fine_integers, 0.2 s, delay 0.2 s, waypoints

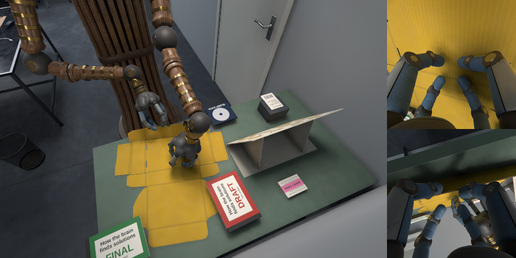R 535 27 72, 70 15 -70, 57 48 67, 47, tips 0 -36 180, 29 3 177, 0 30 178, -30 0 178. L 736 59 28, -9 -35 -93, -50 83 -26, 41, tips 0 29 178, 32 0 179, 0 -32 179, -31 -1 179. Base. Camera 1152 -16 849, -55 21 -81, 38 92 -2
53507,2684,7237,11765,21549,6695,4668,0,-3635,17984,2923,312,17684,5,2993,17771,-2981,3,17787,73643,5894,2790,7317,-28354,4789,4112,0,2907,17760,3156,-2,17895,-4,-3164,17896,-3141,-73,17852,0,0,0

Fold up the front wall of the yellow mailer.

58869,993,8348,11683,21447,6657,2128,0,-2435,17523,1896,-38,17335,4,1834,17330,-1843,3,17344,72946,5877,1324,7259,-28150,4950,6216,0,5015,18463,3189,-2,17909,-4,-3197,17909,-4743,-101,18412,-19,57,3
